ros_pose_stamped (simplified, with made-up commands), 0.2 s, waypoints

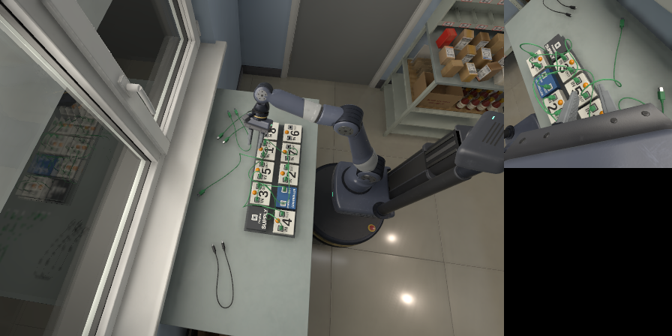R 616 12 967, 8 58 -81, 95 -30 -12, 38. Base. Camera 555 520 1935, 5 -38 -93, -99 -13 -1
pose: {position: {x: 0.6157, y: 0.0125, z: 0.9669}, orientation: {x: -0.779, y: -0.547, z: -0.208, w: 0.223}}
gripper: {position: 0.0378}
base: {forward: 0.0000, left: 0.0000, turn_left: 0.000}

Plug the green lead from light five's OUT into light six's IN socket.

pose: {position: {x: 0.6403, y: 0.0366, z: 0.9616}, orientation: {x: -0.890, y: -0.334, z: -0.191, w: 0.245}}
base: {forward: -0.0001, left: 0.0001, turn_left: 0.000}
